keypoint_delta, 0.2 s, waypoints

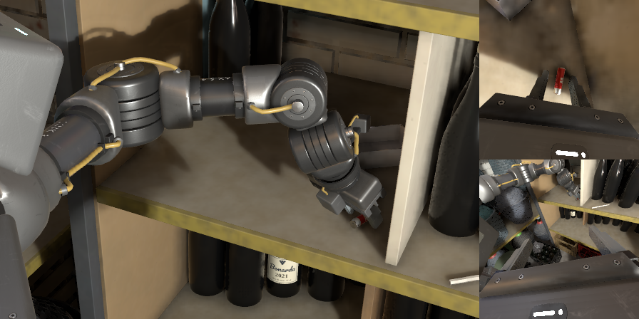R 207 505 397, -24 35 90, 96 -3 27, 110. L 209 727 1022, 42 83 37, 67 0 -74, 40. Camera 745, 1 53 85, 100 -2 0

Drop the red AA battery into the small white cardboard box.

R500500500 L500500500473500529527500470
